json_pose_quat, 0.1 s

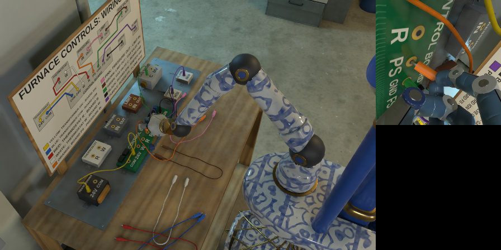R 679 -3 904, 76 -24 -60, 58 -16 80, 11, tips 0 28 102, 7 1 142, -6 1 142. Base. Camera 127 798 2071, 26 -58 -77, -91 -42 1
{"arm": {"position": [0.679, -0.003, 0.904], "rotation": [0.362, 0.715, 0.537, 0.262], "gripper": 0.011, "thumb": [0.000, 0.028, 0.102], "index": [0.007, 0.001, 0.142], "middle": [-0.006, 0.001, 0.142]}, "base": [0.000, 0.000, 0.000]}

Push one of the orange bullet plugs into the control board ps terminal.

{"arm": {"position": [0.671, 0.000, 0.902], "rotation": [0.361, 0.716, 0.538, 0.262], "gripper": 0.014, "index": [-0.007, -0.002, 0.134], "middle": [0.009, -0.004, 0.132]}}
